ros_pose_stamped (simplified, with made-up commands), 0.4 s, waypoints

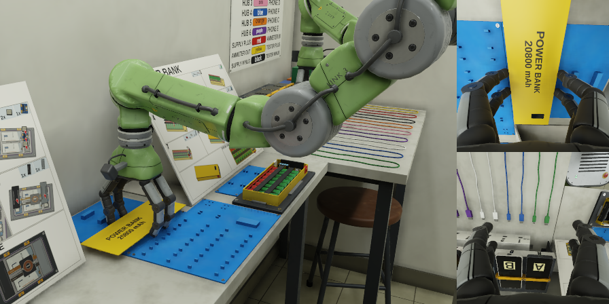R 328 -514 144, 0 0 -100, 0 100 0, 126, tips 18 -74 147, 18 74 147, -18 74 147, -18 -75 146. L 532 111 16, 0 0 -100, 99 -11 0, 77, tips 18 47 147, 18 -46 147, -18 -46 147, -18 46 147. Base. Camera 127 829 420, 29 -90 -31, -95 -32 3
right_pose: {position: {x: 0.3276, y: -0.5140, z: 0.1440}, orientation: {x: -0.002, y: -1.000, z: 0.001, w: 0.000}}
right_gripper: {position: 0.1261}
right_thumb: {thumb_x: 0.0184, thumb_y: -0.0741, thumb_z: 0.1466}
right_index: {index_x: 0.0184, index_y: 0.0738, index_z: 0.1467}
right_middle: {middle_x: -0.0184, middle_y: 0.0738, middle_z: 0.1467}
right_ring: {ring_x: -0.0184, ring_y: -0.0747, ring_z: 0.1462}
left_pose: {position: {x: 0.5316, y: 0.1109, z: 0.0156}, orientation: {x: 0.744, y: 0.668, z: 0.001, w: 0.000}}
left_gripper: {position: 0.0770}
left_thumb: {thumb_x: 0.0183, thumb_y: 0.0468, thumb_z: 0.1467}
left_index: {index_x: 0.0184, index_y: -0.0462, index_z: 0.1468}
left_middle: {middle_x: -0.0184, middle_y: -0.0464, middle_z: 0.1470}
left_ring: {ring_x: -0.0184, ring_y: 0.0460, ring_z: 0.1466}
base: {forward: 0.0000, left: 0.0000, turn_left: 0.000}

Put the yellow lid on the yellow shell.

right_pose: {position: {x: 0.3277, y: -0.5148, z: 0.1436}, orientation: {x: 0.000, y: -1.000, z: 0.001, w: 0.000}}
right_thumb: {thumb_x: 0.0184, thumb_y: -0.0738, thumb_z: 0.1467}
right_index: {index_x: 0.0184, index_y: 0.0736, index_z: 0.1467}
right_middle: {middle_x: -0.0184, middle_y: 0.0736, middle_z: 0.1467}
right_ring: {ring_x: -0.0184, ring_y: -0.0743, ring_z: 0.1463}
left_pose: {position: {x: 0.5261, y: 0.1121, z: 0.0336}, orientation: {x: 0.745, y: 0.667, z: 0.003, w: 0.001}}
left_gripper: {position: 0.0620}
left_thumb: {thumb_x: 0.0183, thumb_y: 0.0451, thumb_z: 0.1466}
left_index: {index_x: 0.0184, index_y: -0.0406, index_z: 0.1468}
left_middle: {middle_x: -0.0184, middle_y: -0.0402, middle_z: 0.1469}
left_ring: {ring_x: -0.0184, ring_y: 0.0383, ring_z: 0.1465}
base: {forward: -0.0001, left: -0.0006, turn_left: -0.001}
